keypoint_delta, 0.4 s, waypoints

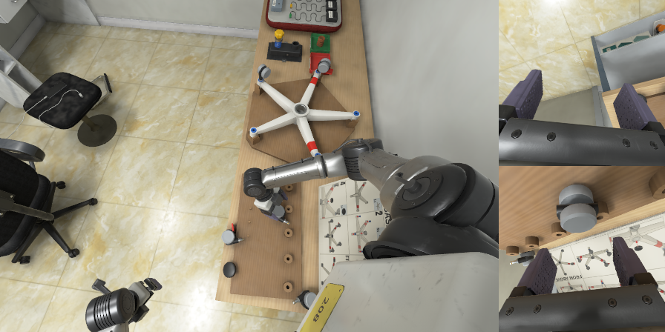R 106 842 208, 51 82 -26, 46 -1 89, 74. L -317 786 -87, 0 100 0, 62 0 79, 94. Base. Head -52 66. Camera 953, 0 91 41, 100 0 0

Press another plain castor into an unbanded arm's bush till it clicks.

R507535500493501496498502493 L500500500 B500500500
